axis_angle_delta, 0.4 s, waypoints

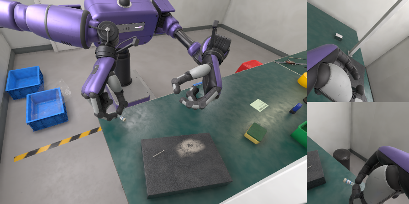R 901 -328 79, 44 22 -87, 43 -90 -1, 0, tips 31 67 196, 32 95 197, 12 79 110, -18 76 97, -39 74 88. L 1007 -114 200, -9 -94 -33, -97 1 24, 6, tips 30 -59 196, 31 -105 198, 11 -76 129, -17 -71 115, -37 -69 104. Camera 1315 -426 590, -59 39 -71, 47 88 9

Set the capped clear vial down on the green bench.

right position: -2.4 -0.7 -2.4; rotation: -0.13 0.32 -0.94 16.2; thumb: 0.1 1.4 -0.6; index: 0.3 -1.6 -0.9; middle: 0.0 0.0 0.0; ring: 0.0 0.0 -0.1; little: 0.1 0.0 0.0
left position: 0.0 0.0 0.0; rotation: -0.28 0.20 -0.94 0.4; gripper: 0.7; thumb: 0.0 0.0 0.0; index: 0.0 0.0 0.0; middle: -0.1 0.0 0.0; ring: 0.0 0.0 0.0; little: 0.0 0.0 0.0
